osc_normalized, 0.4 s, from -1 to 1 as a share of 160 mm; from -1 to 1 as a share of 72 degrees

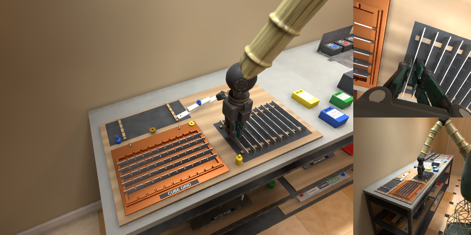R 608 -260 915, 0 0 -100, -37 -93 0, 13. Base. Camera 340 217 1490, 57 -47 -68, -69 -71 -9

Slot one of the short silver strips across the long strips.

[0.001, 0.002, -0.043, 0.000, 0.000, 0.000, 0.77, 0.000, 0.000, 0.000]
